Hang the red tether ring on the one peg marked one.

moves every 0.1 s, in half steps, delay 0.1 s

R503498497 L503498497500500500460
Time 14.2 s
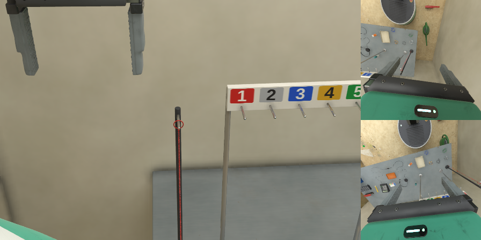C533 R577569380501600500400501500110e667530361 L470565377500600500400500501110e450530287

L507504503500500500460
L515512512500498500460
L528526528500498500464
L540542546502498501500e494506555
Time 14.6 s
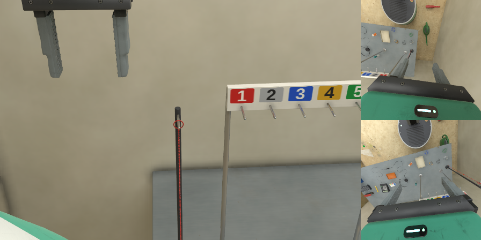C533 R577569380501600500400501500110e667530361 L472568379500600500400500500055e450530288

L550556560502496501500e491510574
L554564566500496500500e494514583
L558566567500496500500e503510587
L558564567502496501500e504514589
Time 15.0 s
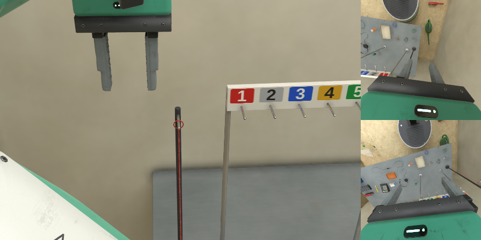C533 R577569380501600500400501500110e666530361 L483580392500600499400500498046e450531302

L553566568502496501500e509514589
L550572566503496499500e506524590
L538576562e510524581
L526576555503498499500e509524570
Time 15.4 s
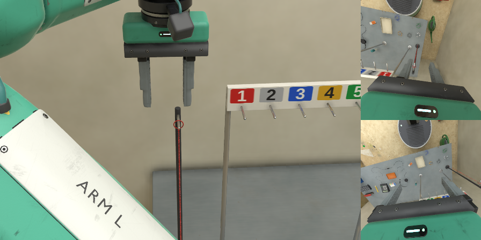C533 R577569380501600500400501500110e667530361 L494596407500600499400500495046e452534320

L514564542e499532558
L507546526e492532542
L502524511e495520524
L502508501
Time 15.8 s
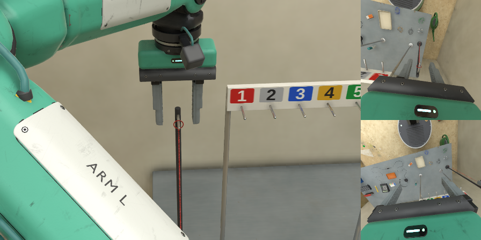C533 R577569380501600500400501500110e666530361 L496609415500600500400500494046e452540332

hold
hold
hold
hold
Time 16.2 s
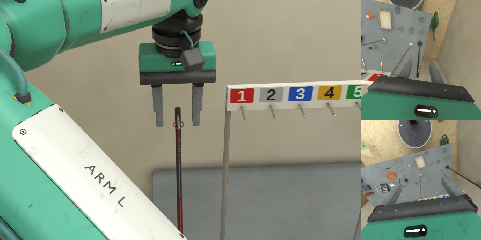C533 R577569380501600500400501500110e667530361 L496609415500600500400500494046e451540332

hold
L503496497
hold
hold
L503496497
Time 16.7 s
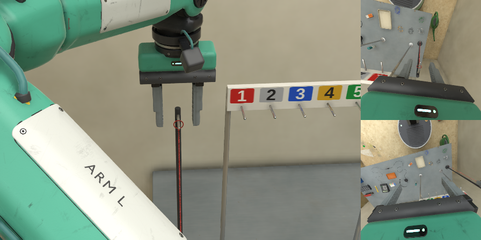C533 R577569380501600500400501500110e667530361 L496609415500600500400500494046e451540332

hold
L503500499
L503506503
L503514510500498500494
L502520516
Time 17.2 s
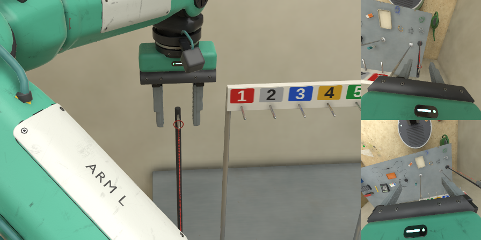C533 R577569380501600500400501500110e667530361 L496610415500600500400500494046e452541333

L502524518500500500492
L501522513
L502518505500500500490
L503510499
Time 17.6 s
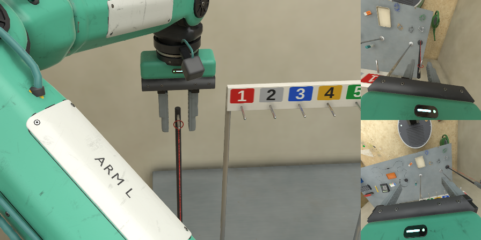C533 R577569380501600500400501500110e667530361 L496615419500600500400500494033e453542337

L503504497
L503500497
hold
L503498499502500501490
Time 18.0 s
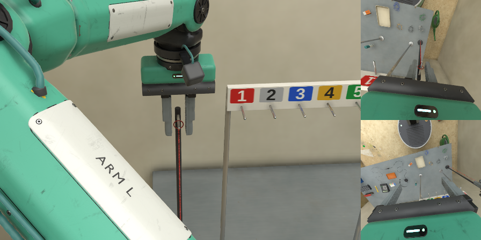C533 R577569380501600500400501500110e667530361 L496617419500600500400500494023e453542338

hold
hold
hold
L501498496500500500494
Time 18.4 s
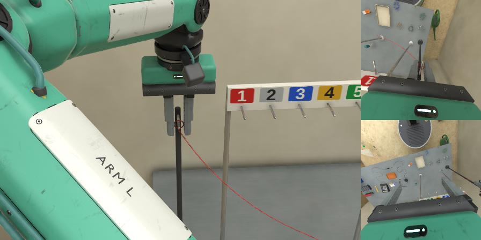C533 R577569380501600500400501500110e667530361 L496617420500600501400500494017e453542337

hold
L502496494
L503492493
L504490484
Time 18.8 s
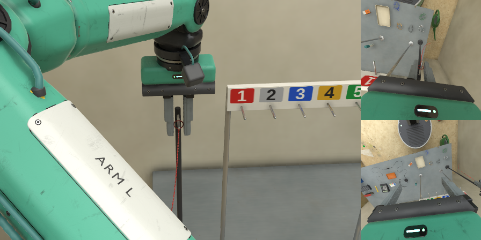C533 R577569380501600500400501500110e667530361 L496617419500600500400500494016e453542337

L507492471
L509496459
L515498450
L531498458
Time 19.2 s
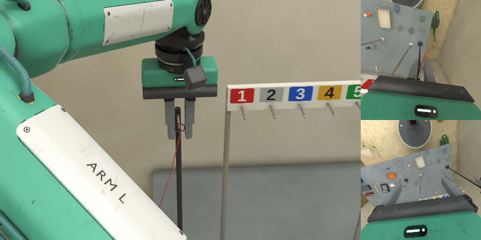C533 R577569380501600500400501500110e667530361 L497616414500600501400500494016e451542333

L558496482
L580496503e537488544
L596500513e531512563
L589500519500500500500e528522566
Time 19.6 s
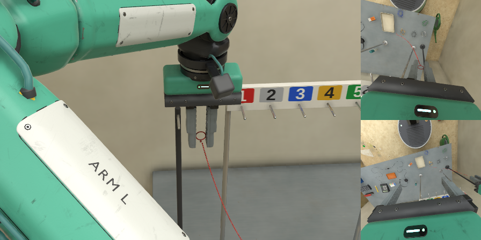C533 R576569380501600500400501500110e667530361 L507615409500600500400500494016e454539335

L572498524e528522562
L549496523e521520551
L524496520e517514534
L509498516
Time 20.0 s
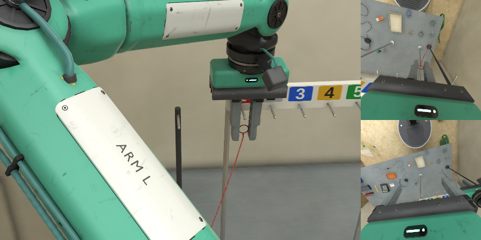C533 R577569380501600500400501500110e666530361 L523616414500600500400500494016e459543347

hold
hold
hold
hold
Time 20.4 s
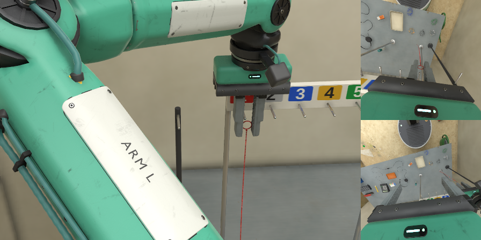C533 R577569380501600500400501500110e666530361 L524616417500600500400500494016e461544349

hold
hold
hold
hold
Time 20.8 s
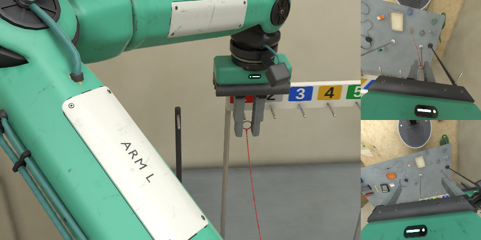C533 R577569380501600500400501500110e666530361 L524616417500600500400500494016e461544349

hold
hold
hold
hold
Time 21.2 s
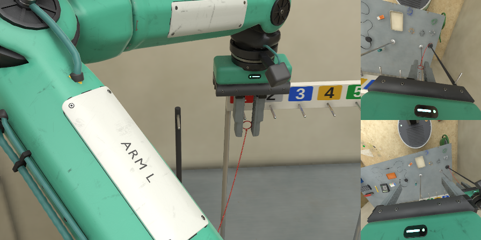C533 R577569380501600500400501500110e666530361 L524616417500600500400500494016e461544349

hold
hold
hold
hold
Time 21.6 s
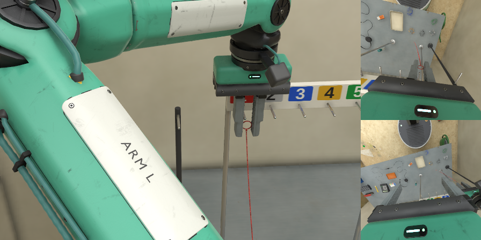C533 R577569380501600500400501500110e666530361 L524616417500600500400500494016e461544349

hold
hold
hold
hold
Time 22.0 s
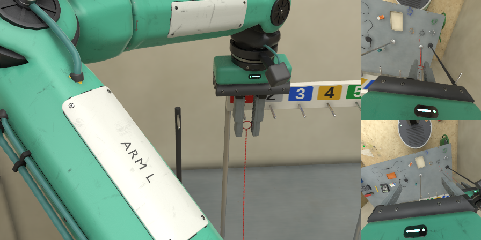C533 R577569380501600500400501500110e666530361 L524616417500600500400500494016e461544349

hold
hold
hold
hold
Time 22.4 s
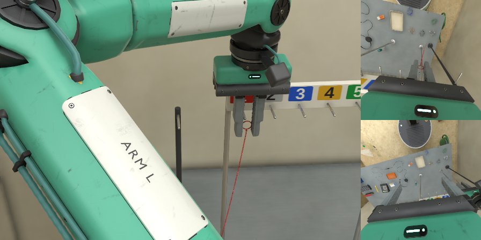C533 R577569380501600500400501500110e666530361 L524616417500600500400500494016e461544349

hold
hold
hold
hold
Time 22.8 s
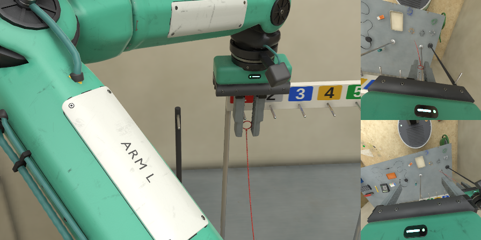C533 R577569380501600500400501500110e666530361 L524616417500600500400500494016e461544349

hold
hold
hold
hold
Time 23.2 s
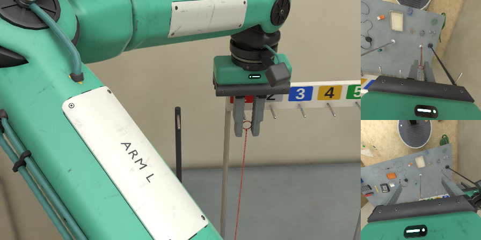C533 R577569380501600500400501500110e666530361 L524616417500600500400500494016e461544349

hold
hold
hold
hold
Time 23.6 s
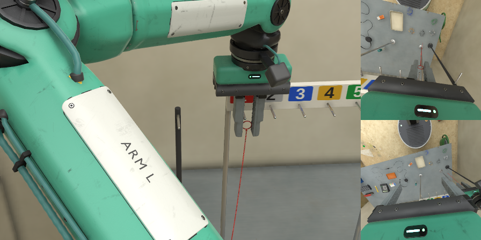C533 R577569380501600500400501500110e666530361 L524616417500600500400500494016e461544349

hold
hold
hold
hold
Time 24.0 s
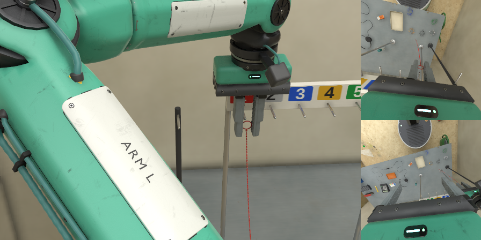C533 R577569380501600500400501500110e666530361 L524616417500600500400500494016e461544349

hold
hold
L501496503
L500496511
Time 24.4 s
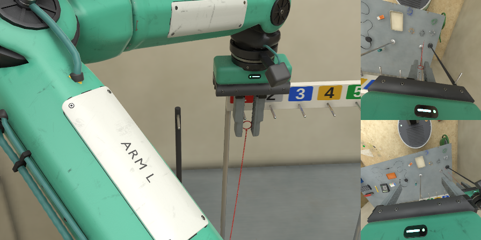C533 R577569380501600500400501500110e666530361 L524616417500600500400500494016e461544349

L502498516
L502498516
L502496518
L500496517
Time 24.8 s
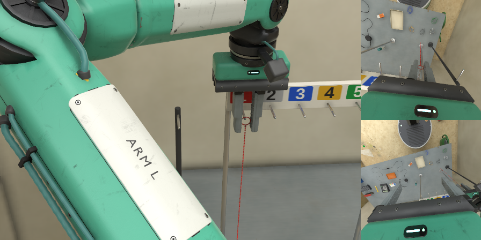C533 R577569380501600500400501500110e666530361 L524616421500600500400500494016e462544351

L500498517
L501498515
L501500515
L502500511
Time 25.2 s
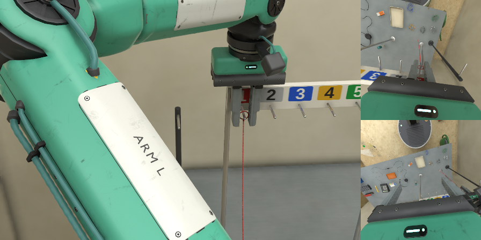C533 R577569380501600500400501500110e666530361 L523615424500600500400500494016e464545353

L502502507
L501502503
L503502499
hold
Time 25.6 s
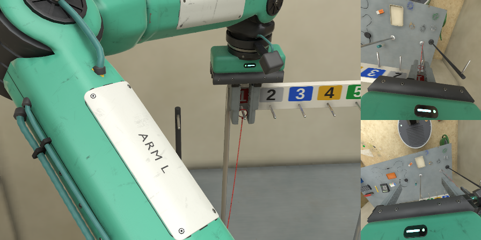C533 R577569380501600500400501500110e666530361 L523616427500600500400500494016e465545354

hold
hold
hold
hold
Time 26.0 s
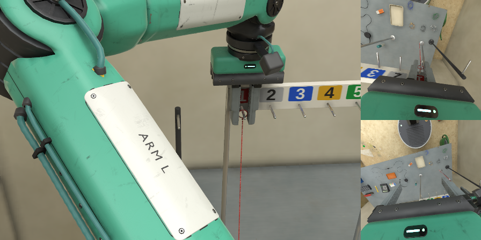C533 R577569380501600500400501500110e666530361 L523617427500600500400500494016e465545354

hold
hold
hold
hold
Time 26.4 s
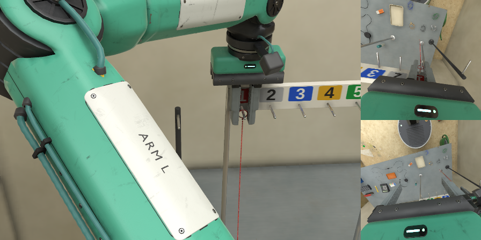C533 R577569380501600500400501500110e666530361 L523617427500600500400500494016e465545354

L503498497500500500530
hold
hold
hold
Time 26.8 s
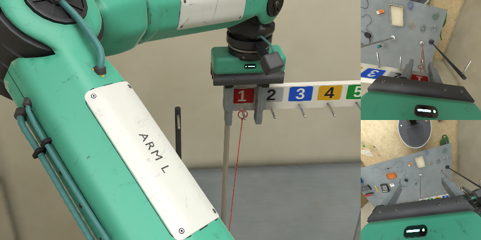C533 R577569380501600500400501500110e666530361 L524617427500600500400500494046e465545354

L501494496
L501484492
L503472486
L505458476
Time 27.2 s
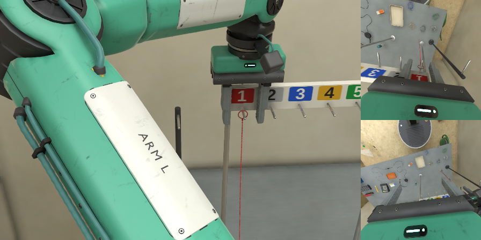C533 R577569380501600500400501500110e666530361 L523615426500600500400500494046e465545354

L505448465500500500540e489496485
L506442451500500500540e481494476
L506442440500500500540e482486468
L505442436499500502534e486482465
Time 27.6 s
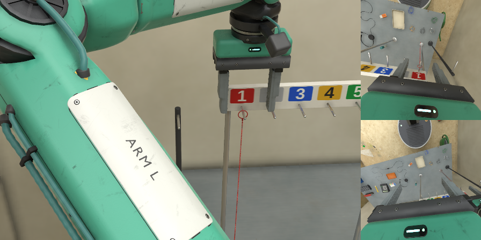C533 R577569380501600500400501500110e666530361 L524606420500600500400500494076e462543349

L506450440
L506464455
L504478472
L503488486
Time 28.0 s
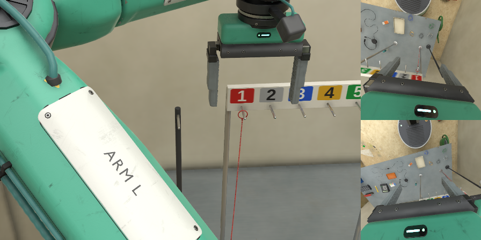C533 R577569380501600500400501500110e666530361 L525595408500600500400500494110e459539341

hold
hold
hold
hold
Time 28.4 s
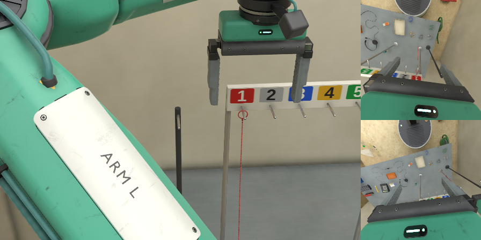C533 R577569380501600500400501500110e666530361 L525594407500600500400500494110e458538340

hold
hold
hold
hold
